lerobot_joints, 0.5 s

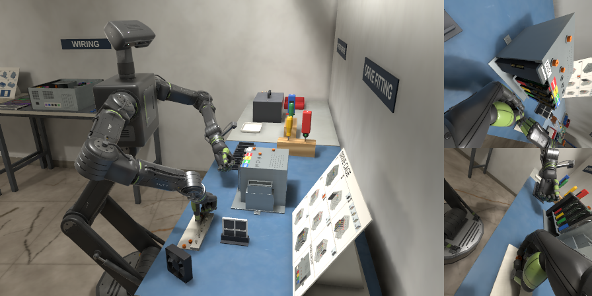R joints 49 82 -82 113 109 -38 -65, 321 -291 0, 0 1 -100, 26 97 1, 1, tips 17 35 107, 18 58 108, 6 43 74, -10 40 66, -21 39 60. L joints 63 40 -98 114 -147 17 -6, 408 -63 111, -1 -100 4, -53 4 85, 0, tips 15 -44 124, 21 -54 126, 4 -51 125, -13 -51 121, -28 -53 109. Torso joints 419. Base. Camera 457 -1319 676, -5 93 -37, 100 4 -3
{"right_j1.pos": 48.6, "right_j2.pos": 82.1, "right_j3.pos": -82.2, "right_j4.pos": 113.3, "right_j5.pos": 108.6, "right_j6.pos": -38.1, "right_j7.pos": -65.2, "right_grip.pos": 1, "right_thumb_x.pos": 17.0, "right_thumb_y.pos": 34.8, "right_thumb_z.pos": 106.6, "right_index_x.pos": 18.3, "right_index_y.pos": 58.4, "right_index_z.pos": 107.9, "right_middle_x.pos": 6.0, "right_middle_y.pos": 43.1, "right_middle_z.pos": 74.2, "right_ring_x.pos": -9.9, "right_ring_y.pos": 40.2, "right_ring_z.pos": 65.9, "right_little_x.pos": -21.2, "right_little_y.pos": 39.0, "right_little_z.pos": 59.6, "left_j1.pos": 63.4, "left_j2.pos": 40.4, "left_j3.pos": -97.6, "left_j4.pos": 113.7, "left_j5.pos": -147.0, "left_j6.pos": 16.9, "left_j7.pos": -6.3, "left_grip.pos": 0, "left_thumb_x.pos": 15.0, "left_thumb_y.pos": -44.1, "left_thumb_z.pos": 124.1, "left_index_x.pos": 21.1, "left_index_y.pos": -54.2, "left_index_z.pos": 125.6, "left_middle_x.pos": 4.4, "left_middle_y.pos": -50.5, "left_middle_z.pos": 125.3, "left_ring_x.pos": -12.8, "left_ring_y.pos": -50.8, "left_ring_z.pos": 121.5, "left_little_x.pos": -27.7, "left_little_y.pos": -52.9, "left_little_z.pos": 109.3, "t1.pos": 419.5, "forward.pos": 0.0, "left.pos": 0.0, "turn_left.pos": 0.0}

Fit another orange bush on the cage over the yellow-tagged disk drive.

{"right_j1.pos": 49.0, "right_j2.pos": 82.8, "right_j3.pos": -81.7, "right_j4.pos": 114.1, "right_j5.pos": 108.4, "right_j6.pos": -38.9, "right_j7.pos": -64.4, "right_grip.pos": 0, "right_thumb_x.pos": 17.7, "right_thumb_y.pos": 36.2, "right_thumb_z.pos": 105.3, "right_index_x.pos": 19.4, "right_index_y.pos": 55.4, "right_index_z.pos": 106.1, "right_middle_x.pos": 6.0, "right_middle_y.pos": 43.2, "right_middle_z.pos": 69.0, "right_ring_x.pos": -9.9, "right_ring_y.pos": 40.1, "right_ring_z.pos": 60.8, "right_little_x.pos": -20.2, "right_little_y.pos": 39.0, "right_little_z.pos": 56.2, "left_j1.pos": 63.4, "left_j2.pos": 40.4, "left_j3.pos": -97.5, "left_j4.pos": 113.8, "left_j5.pos": -147.1, "left_j6.pos": 16.9, "left_j7.pos": -6.3, "left_grip.pos": 0, "left_thumb_x.pos": 14.8, "left_thumb_y.pos": -47.7, "left_thumb_z.pos": 122.7, "left_index_x.pos": 21.2, "left_index_y.pos": -52.2, "left_index_z.pos": 124.6, "left_middle_x.pos": 4.5, "left_middle_y.pos": -49.6, "left_middle_z.pos": 124.9, "left_ring_x.pos": -12.8, "left_ring_y.pos": -50.7, "left_ring_z.pos": 121.5, "left_little_x.pos": -27.7, "left_little_y.pos": -53.1, "left_little_z.pos": 109.3, "t1.pos": 419.4, "forward.pos": 0.0, "left.pos": -0.1, "turn_left.pos": 0.0}
